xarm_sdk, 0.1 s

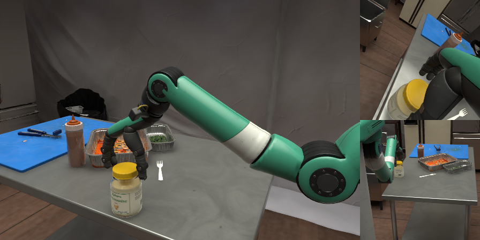R 835 71 133, 0 -1 -100, 99 -12 0, 101, tips 21 -3 153, 30 119 155, 6 118 154. Camera 430 576 450, 42 -87 -28, -90 -44 2
arm.set_servo_cartesian([835.3, 70.5, 132.6, -179.9, 0.7, 83.2])
arm.set_gripper_position(722)
arm.move_thumb(21.3, -3.0, 153.1)
arm.move_index(30.1, 118.6, 154.7)
arm.move_middle(5.8, 118.4, 154.3)

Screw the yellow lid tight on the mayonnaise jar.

arm.set_servo_cartesian([834.7, 71.4, 123.4, -179.9, 0.0, 100.7])
arm.set_gripper_position(724)
arm.move_thumb(21.5, -3.3, 153.2)
arm.move_index(30.1, 118.8, 154.7)
arm.move_middle(5.8, 118.6, 154.3)
